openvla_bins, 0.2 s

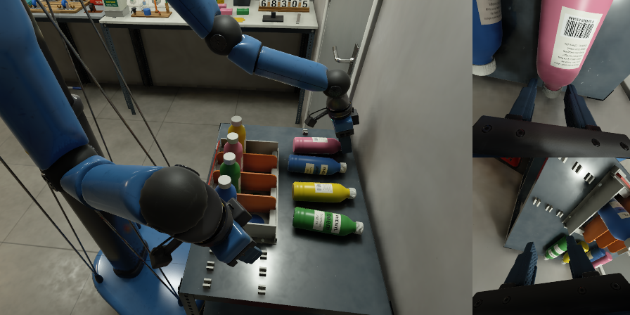R 12 150 509, 37 46 81, -59 -56 59, 46. L 341 -43 912, 35 68 64, 6 -70 71, 43. Base. Camera 1517, -2 -71 -70

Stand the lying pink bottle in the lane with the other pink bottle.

128 128 128 128 128 128 125 130 133 133 128 129 127 109 128 128 128
